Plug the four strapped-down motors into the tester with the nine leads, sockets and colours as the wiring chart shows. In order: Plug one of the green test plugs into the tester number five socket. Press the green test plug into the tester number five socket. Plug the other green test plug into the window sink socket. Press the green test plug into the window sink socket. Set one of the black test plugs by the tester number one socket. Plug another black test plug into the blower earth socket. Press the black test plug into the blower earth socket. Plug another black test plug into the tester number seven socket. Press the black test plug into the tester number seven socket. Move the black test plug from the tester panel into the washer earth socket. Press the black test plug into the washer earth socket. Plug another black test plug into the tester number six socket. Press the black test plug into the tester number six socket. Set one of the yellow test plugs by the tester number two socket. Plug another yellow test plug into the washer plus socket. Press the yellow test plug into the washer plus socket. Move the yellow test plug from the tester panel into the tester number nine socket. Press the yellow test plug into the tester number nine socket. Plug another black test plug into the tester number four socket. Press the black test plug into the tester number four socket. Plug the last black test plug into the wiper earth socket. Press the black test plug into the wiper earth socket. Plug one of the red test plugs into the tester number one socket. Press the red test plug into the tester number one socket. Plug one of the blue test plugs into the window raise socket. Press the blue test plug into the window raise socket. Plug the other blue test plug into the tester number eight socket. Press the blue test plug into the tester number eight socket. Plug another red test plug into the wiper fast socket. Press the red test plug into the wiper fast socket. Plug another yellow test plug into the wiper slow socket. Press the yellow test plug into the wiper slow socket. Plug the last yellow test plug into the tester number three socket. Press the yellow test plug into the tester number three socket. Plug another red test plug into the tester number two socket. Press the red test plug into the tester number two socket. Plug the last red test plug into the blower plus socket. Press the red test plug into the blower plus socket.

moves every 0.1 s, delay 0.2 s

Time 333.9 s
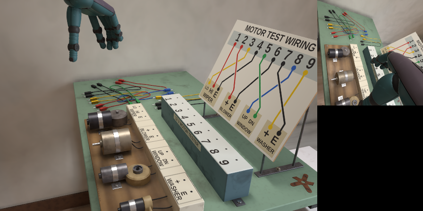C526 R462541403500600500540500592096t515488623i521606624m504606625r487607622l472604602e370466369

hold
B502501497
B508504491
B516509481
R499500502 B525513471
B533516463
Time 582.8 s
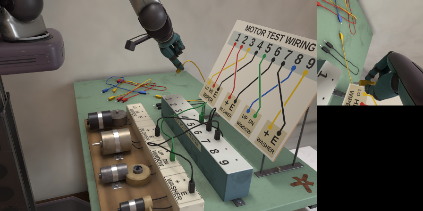C526 R517575477559580509485500599001t509534624i517555626m506545564r490543557l478542551e454454440

R501530478505491478500
R500534485505492479500
R499533492504494485500
R499528496502497491500
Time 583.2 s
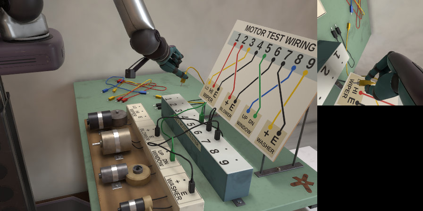C526 R519582469575562521474499596001t509534624i517555626m506545564r490543557l478542551e460468425

R498518499
hold
hold
R499500500
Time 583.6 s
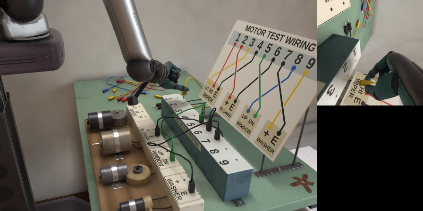C526 R519591467581553526470500595001t509534624i517555626m506545564r490543557l478542551e464476420

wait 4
R498499501
hold
R498499501
hold
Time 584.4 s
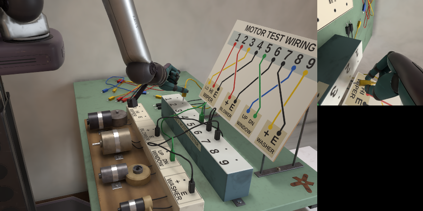C526 R519591467581553526470500595001t509534624i517555626m506545564r490543557l478542551e464477420

hold
R500502502505499501500
R500504504509499502500
R501506505513500503500e505522487
R501506505513500504500e505523487
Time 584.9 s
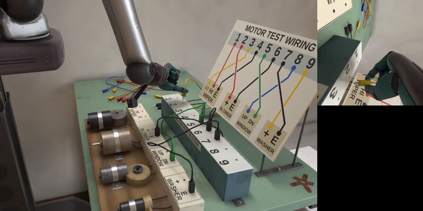C526 R519592468580553528469495595001t509534624i517555626m506545564r490543557l478542551e464479419

R500506503510500503500
R500505502
R500505501
R499505501
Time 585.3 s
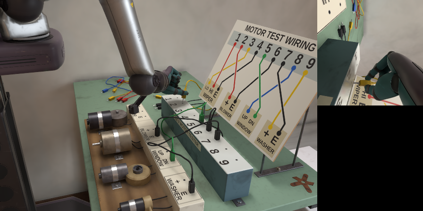C526 R519594469578552535470483594001t509534624i517555626m506545564r490543557l478542551e466485415

hold
R499502500
hold
Rt503511497i502489496
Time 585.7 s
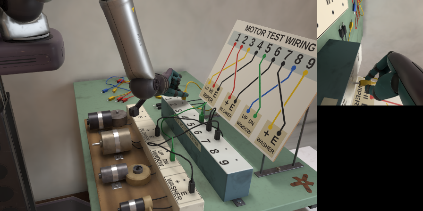C526 R519595470578552535470482594001t509534624i517555626m506545564r490543557l478542551e466486415

R499500500t503513497i502487495r500500499
Rt503511497i501489496m500500499
Rt503512497i501487495
Rt504510497i501489496
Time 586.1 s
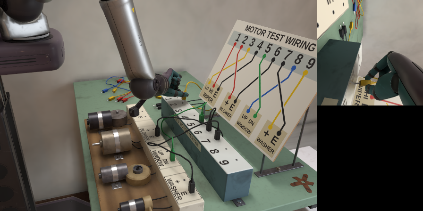C526 R519596470578552535470482594000t508535624i517555626m506545564r490543556l478542551e467487415

hold
Ri502490496
Ri502489496
Ri502490497
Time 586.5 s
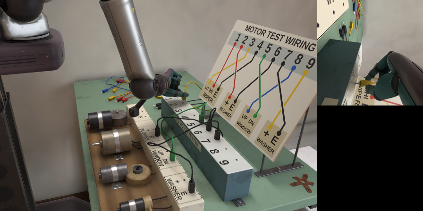C526 R519596470578552535470482594000t507535624i516555626m507545563r490543556l478542551e467487415

Rt504509498
Rm500500501
Ri501490496
hold
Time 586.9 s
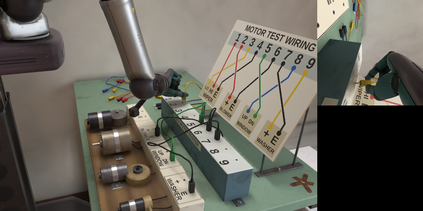C526 R519596470578552535470482594000t508535624i517555626m507545563r490543556l478542551e467487415

hold
hold
R498499498t504510498
R496499497
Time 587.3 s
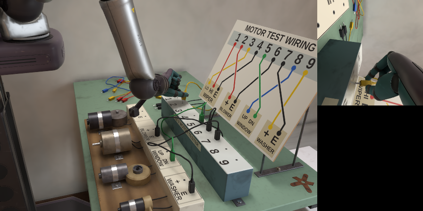C526 R519596470578552535470482594000t507535624i517555626m507545564r490543556l478542551e467487415

R495499495
R495499494
R496498494
R496499494t504511497i502488496
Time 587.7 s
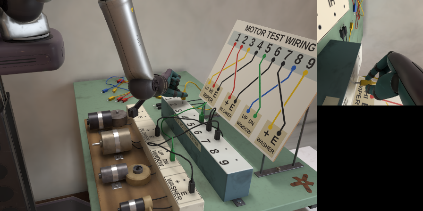C526 R518595468578552535470482594000t507535624i516555626m507545564r490543556l478542551e466486414

R497499496t503513496i502486495m500500499
Rt503511497i502488496
Rt502513496i502485494
Rt503511497i502487496
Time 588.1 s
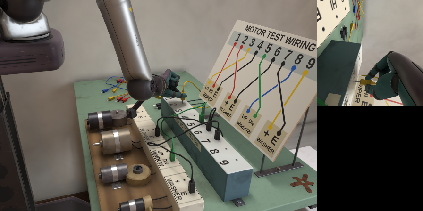C526 R518595467578552535470482594000t508535624i516556626m507545563r490543556l478542551e465486414

Rt503512496i503485494
Rt502514496i503483494
Rt503512497i503486495
R499499499t503515496i502484494
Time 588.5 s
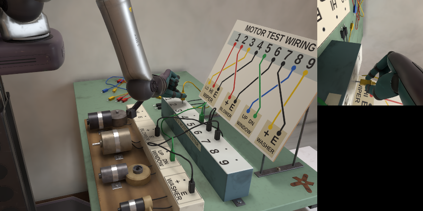C526 R518595467578552535470482594000t508535624i517555626m507545563r490543556l478542551e465486414

R499500498t503517494i503482492
R499501498t502518493i503479491
R499502498t502521492i504477489
R499503498t502521492i502475489
